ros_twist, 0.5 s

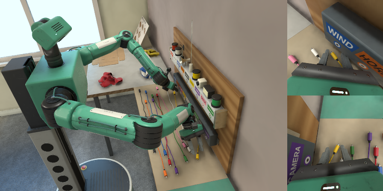R 666 -307 46, 14 -55 -83, -97 -24 0, 38. L 704 275 46, 55 38 -74, 55 -83 -1, 41. Base. Camera 374 -1021 913, 7 83 -56, 98 -15 -10

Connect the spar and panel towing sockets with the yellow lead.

right_twist: {linear: {x: 0.000, y: 0.001, z: -0.002}, angular: {x: 0.00, y: 0.00, z: 0.00}}
right_gripper: {position: 0.038}
left_twist: {linear: {x: 0.001, y: -0.001, z: -0.036}, angular: {x: -0.01, y: 0.01, z: 0.06}}
left_gripper: {position: 0.042}
cmd_vel: {linear: {x: 0.001, y: 0.000}, angular: {z: -0.003}}
